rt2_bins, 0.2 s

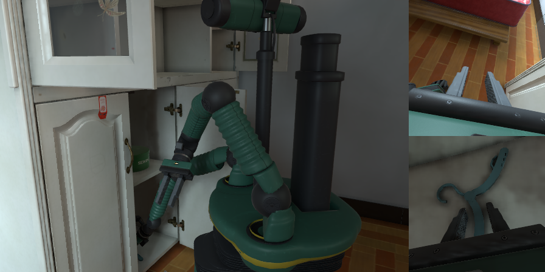R 561 -533 67, 54 -36 -77, -56 -83 -1, 40. L 357 28 586, 38 61 -70, 85 -53 0, 36. Base. Camera 343 986 1031, -12 -97 -23, -99 12 0

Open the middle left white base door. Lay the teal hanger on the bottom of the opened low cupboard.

0 120 134 142 127 128 128 162 128 128 128 128 128 128 171 128 128 128
